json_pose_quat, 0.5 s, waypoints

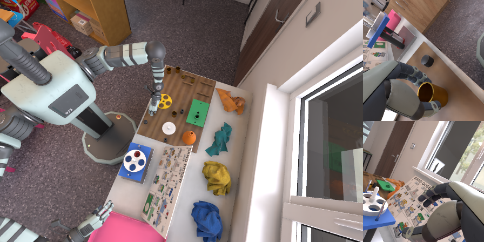R 534 -238 1006, -15 64 -75, 48 71 51, 50, tips 13 8 105, 20 71 105, 5 71 105, -8 34 55. L 320 299 783, 0 -1 -100, -37 93 -1, 29, tips 12 -18 104, 20 -58 105, 5 -60 105, -8 -34 53. Base. Camera 677 -5 1829, -14 33 -93, 79 60 10
{"right": {"position": [0.534, -0.238, 1.006], "rotation": [0.155, -0.212, -0.912, -0.317], "gripper": 0.050, "thumb": [0.013, 0.008, 0.105], "index": [0.020, 0.071, 0.105], "middle": [0.005, 0.071, 0.105], "ring": [-0.008, 0.034, 0.055]}, "left": {"position": [0.320, 0.299, 0.783], "rotation": [0.001, 0.190, -0.982, 0.003], "gripper": 0.029, "thumb": [0.012, -0.018, 0.104], "index": [0.020, -0.058, 0.105], "middle": [0.005, -0.060, 0.105], "ring": [-0.008, -0.034, 0.053]}, "base": [0.000, 0.000, 0.000]}

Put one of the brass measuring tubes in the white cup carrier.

{"left": {"position": [0.324, 0.296, 0.873], "rotation": [-0.001, 0.193, -0.981, 0.001], "gripper": 0.014, "thumb": [0.013, -0.033, 0.101], "index": [0.019, -0.050, 0.104], "middle": [0.005, -0.052, 0.103], "ring": [-0.008, -0.034, 0.049]}}
